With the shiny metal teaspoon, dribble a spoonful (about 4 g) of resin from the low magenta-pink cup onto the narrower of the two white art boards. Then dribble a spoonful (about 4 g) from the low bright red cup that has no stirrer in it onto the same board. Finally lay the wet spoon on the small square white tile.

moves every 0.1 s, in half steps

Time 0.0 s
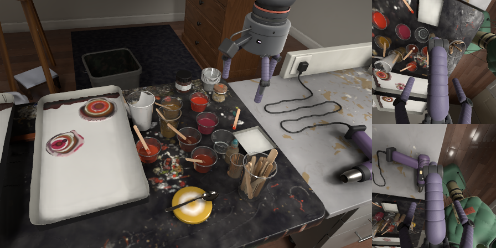C542 R670598368500600500590500456102e679499290 L541582374500600500590500456102e542480296

R500496498 L500496498
L498498496500498500500
L497500492500496500493
R500498496 L491504483500490500500
R502498496 L484510477500484500484
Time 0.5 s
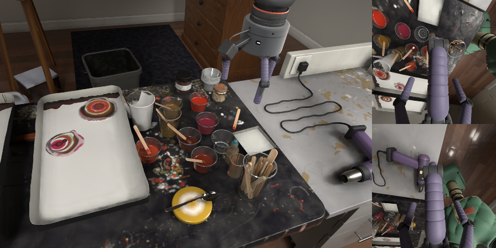C542 R670598368500600500590500456102e679499290 L541583373500600500591500458101e542480296

L476520468500476500500
L471530462500468500486
L467538457500462500500
L465544455500460500487
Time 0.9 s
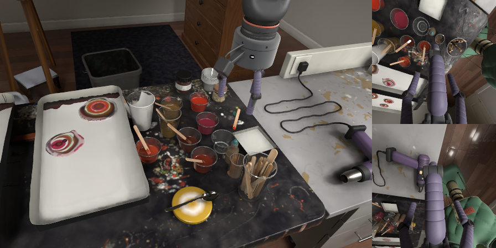C542 R670598368500600500590500456102e679499290 L536588368500600500597499474076e541480294

L463546453500458502500
L463550453500458502487
L463552453502456502500
L465554455502456500488
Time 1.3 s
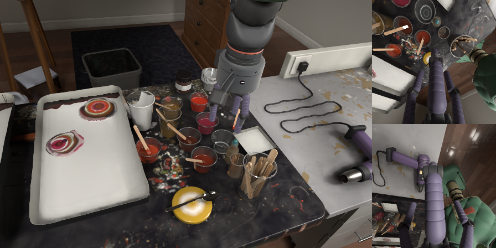C542 R670598368500600500590500456102e679499290 L530597360500600500600500499056e540481293

L465554455500456500500
L465554455500456500492
L465556455500456502500
L467556457500456502497
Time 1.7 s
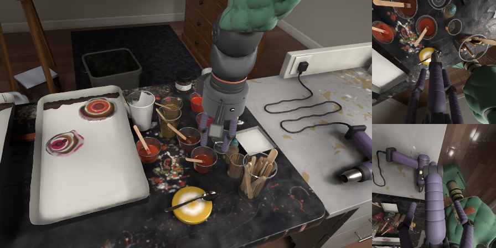C542 R670598368500600500590500456102e679499290 L523607353500600500597500525041e538482294

L467558457500456502500
L467558459500456500500
L467560457500456500500
L467560457500456500500
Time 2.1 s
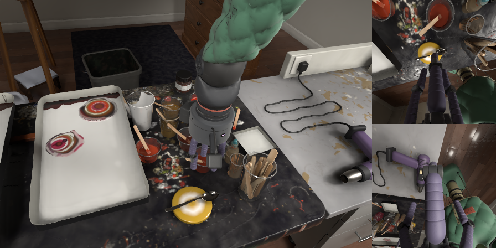C542 R670598368500600500590500456102e679499290 L518617347501600500587500549038e535486297

L469558460500458502500
L471556462500458502500
L474552466500462502500
L478544470500468500500
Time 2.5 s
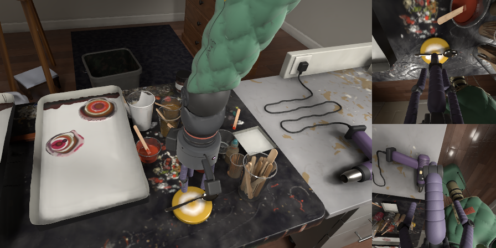C542 R670598368500600500590500456102e679499290 L513628341500600500573500569038e530491301

L484534479500476500500
L489522485500482500500
L493512489
hold
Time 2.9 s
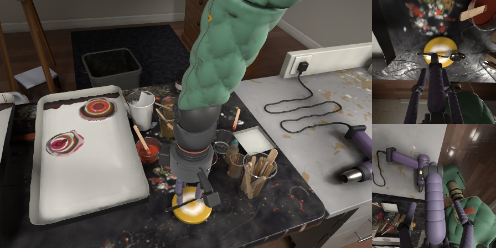C542 R670598368500600500590500456102e679499290 L510633338501600500564500577038e527494303

hold
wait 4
L502494496
hold
L502494496
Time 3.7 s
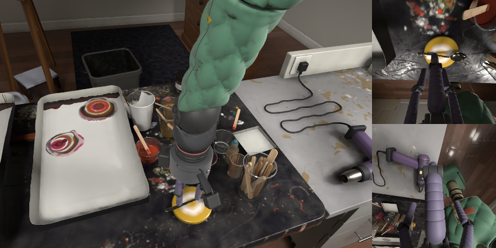C542 R670598368500600500590500456102e679499290 L510633338500600500564500577038e527494302

hold
hold
L498504498
L498514498
L498532498502498502500
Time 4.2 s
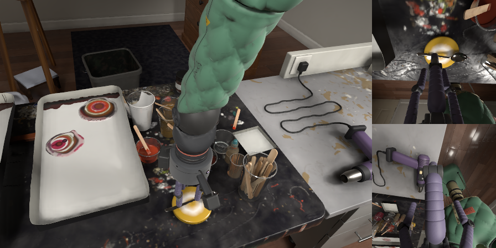C542 R670598368500600500590500456102e679499290 L510635338500600500564500577038e527494303

L498542498
L498546498
L498540498
L498530498
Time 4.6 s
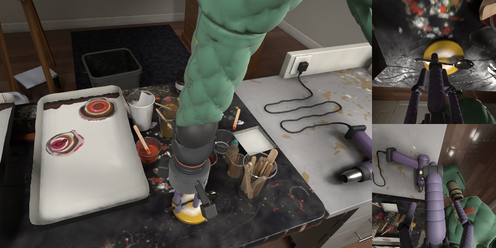C542 R670598368500600500590500456102e679499290 L510642338500600500563500578038e524500307

L500520498
L500510496
L500504496
L500500498
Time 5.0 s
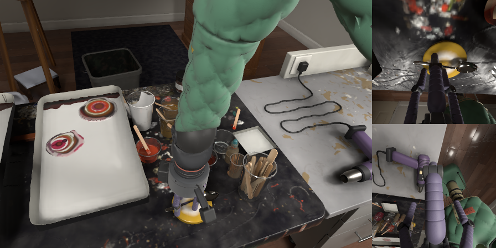C542 R670598368500600500590500456102e679499290 L509645337500600500563500578038e523502308

hold
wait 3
L500494498
L500492498
L500494498
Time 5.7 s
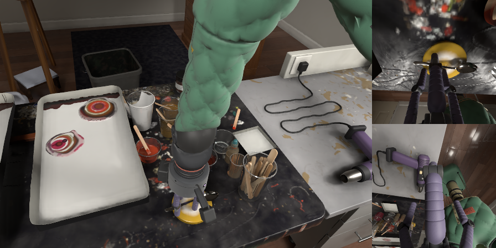C542 R670598368500600500590500456102e679499290 L509645338499600500563500578038e523502308

L500498500
L500502500
L500504500
hold
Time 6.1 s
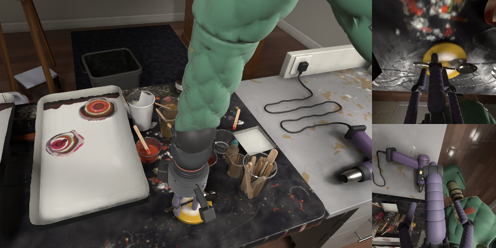C542 R670598368500600500590500456102e679499290 L509645338499600500563500578038e522503308

hold
hold
L500500498500500500462
hold
hold
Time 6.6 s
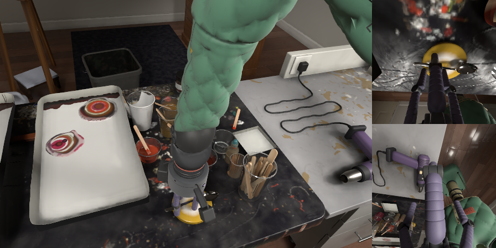C542 R670598368500600500590500456102e679499290 L509645338500600500563500578038e522503309

hold
hold
hold
L500498498
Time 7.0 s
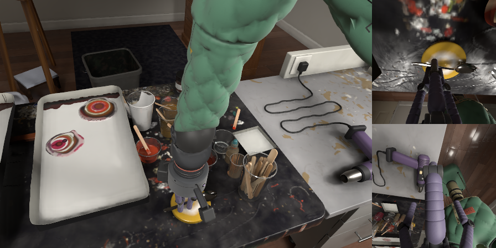C542 R670598368500600500590500456102e679499290 L509645338500600500563500578013e522503309

hold
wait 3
L502494498
L500488498
L500472502500504500500
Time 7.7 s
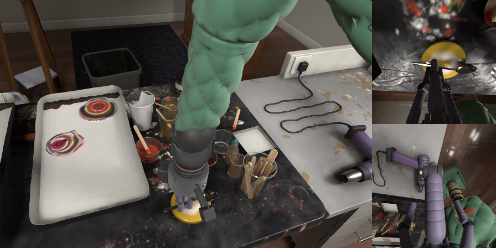C542 R670598368500600500590500456102e679499290 L509645338500600500563500578012e523503308

L499454508500506500500
L498434522500512500500
L499422538500520500500
L498418558500528500500
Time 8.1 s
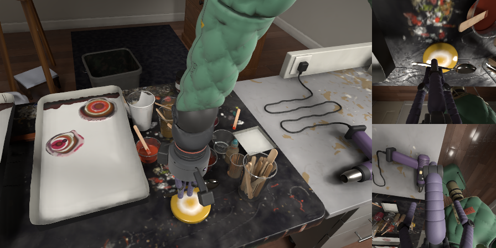C542 R670598368500600500590500456102e679499290 L509634342499600500569500572012e526497306

L501422574500532500500
L501434590500534504500
L503444598499534508500
L504456605501534514500
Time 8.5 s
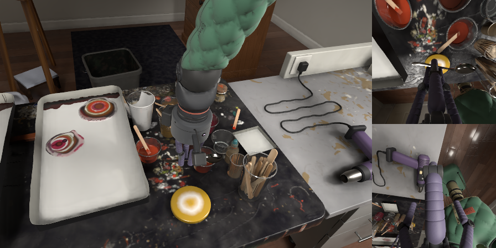C542 R670598368500600500590500456102e679499290 L509624358496600500582503557012e530493307

L504462607503534520500
L506470609504534524500
L508474607504534528500
L512482607506532531500
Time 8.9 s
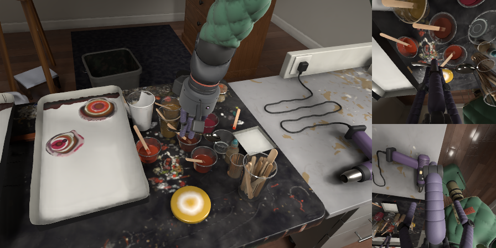C542 R670598368500600500590500456102e679499290 L510619376483598503591515540012e532496313

L514486605508532533500
L517490603510532531500
L517494601512532531500
L517500597512532529500
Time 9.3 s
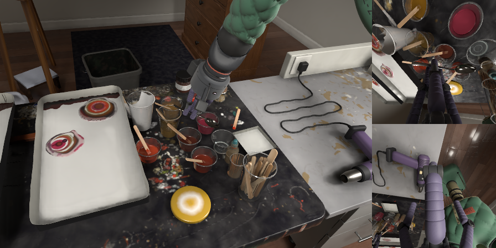C542 R670598368500600500590500456102e679499289 L513618394467594512592530524012e536500322

L519504596514532529500
L520508590514532527500
L520512582514530525500
L517514567514528523500
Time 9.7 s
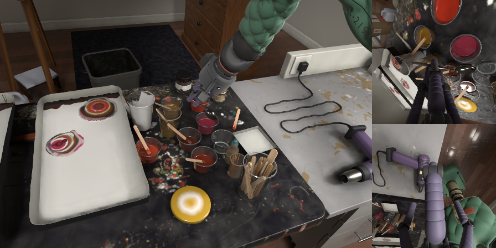C542 R670598368500600500590500456102e679499289 L516621410456586526590543510012e540506329

L516516553513522519500
L511514535509516513500
L507510521507510509500
L503504508504506504500
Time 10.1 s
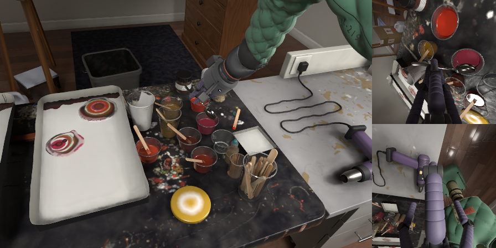C542 R670598368500600500590500456102e679499289 L517623416453581534587549504012e542511333

hold
hold
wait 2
L500518496498498506500
L500538498495494512500
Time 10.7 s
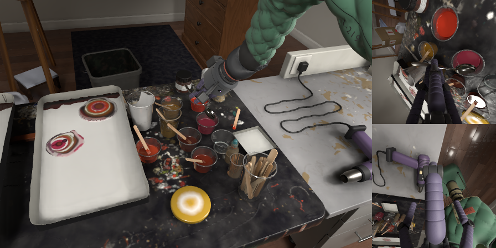C542 R670598368500600500590500456102e679499289 L517624416452580535586550504012e542512334

L500552498495494512500e509550543
L500550498e505546536
L500540498e500534530
L502532494e499524520
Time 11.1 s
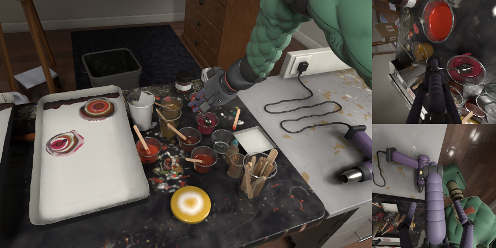C542 R670598368500600500590500456102e679499289 L517633417447579531584555505012e543519339

R500496496 L502520496500500500500e501522512
Le502514506
hold
L500498498498500498500
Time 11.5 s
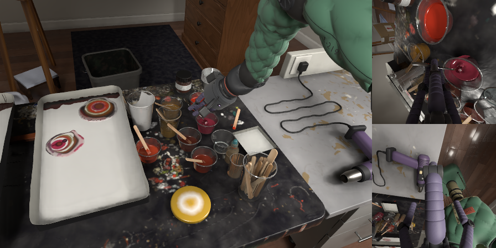C542 R670598368500600500590500456102e679499289 L517636416447579531584555505012e543521340

L496500500489500485500
L490500503478500472500
L488500505471500460500
L487498507469500456500
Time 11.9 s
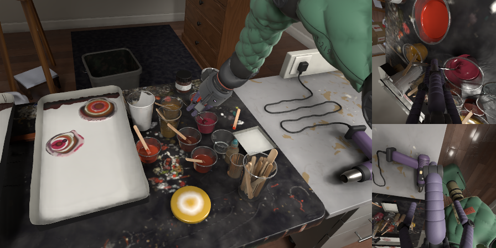C542 R670598368500600500590500456102e679499289 L516637417457587522590544500012e540521341

L489498507469500454500
L491498507469500454500
L493500508468500450500
L495496508469502454500
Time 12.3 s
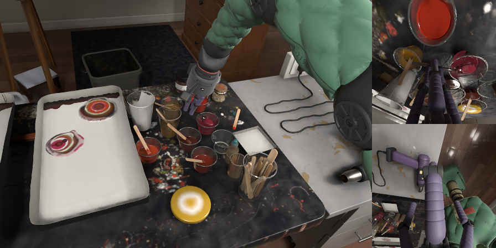C542 R670598368500600500590500456102e679499289 L514637418481598505598519495012e535526345

L498484504480502466500
L502476502
L502476498
L502480496
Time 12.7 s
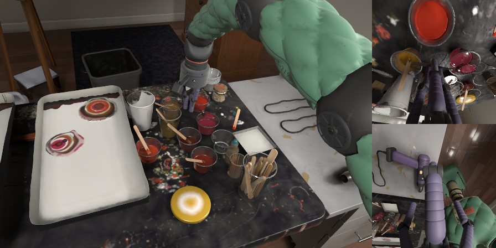C542 R670598368500600500590500456102e679499289 L513635419496600496600504493012e533531347

hold
hold
L500496498
hold
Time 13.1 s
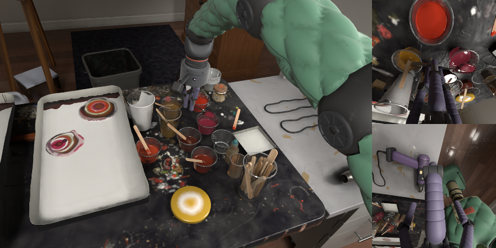C542 R670598368500600500590500456102e679499289 L513634419496600496600504493012e533530346

hold
hold
hold
hold
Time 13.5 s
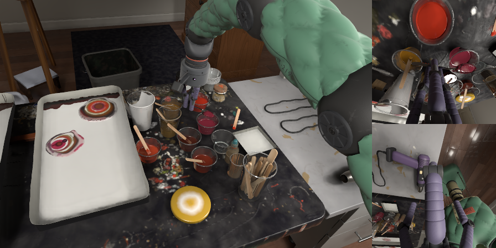C542 R670598368500600500590500456102e679499289 L513634419496600496600504493012e533531346

L498488494
L495478492
L485462483500496500500
L474450476500492500500
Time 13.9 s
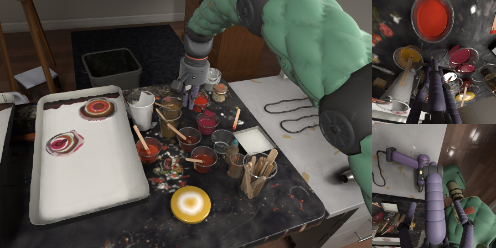C542 R670598368500600500590500456102e679499289 L512632419496600496600504493012e533529345

L459436463498488500500
L447428452498484500500
L434428439500480500500
L423434430500478500500
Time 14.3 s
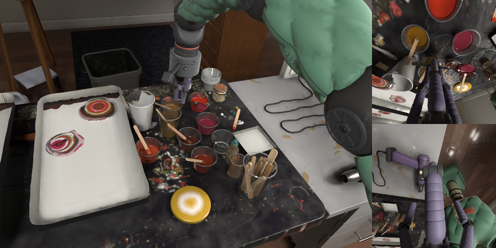C542 R670598368500600500590500456102e679499289 L504621412496600495600504502012e529520339

L415448424500476500500
L412460419498476500500
L410472417498476500500
L408480417498476500500
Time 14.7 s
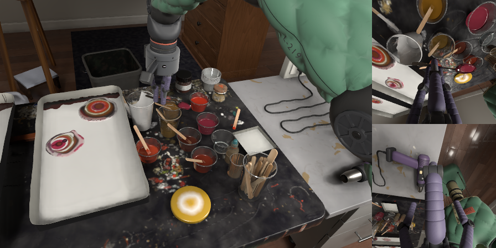C542 R670598368500600500590500456102e679499289 L489614399497600495599504516012e524514330

L408488417500476500500
L412496417500476500500
L412502417500476500500
L412506417500476502500
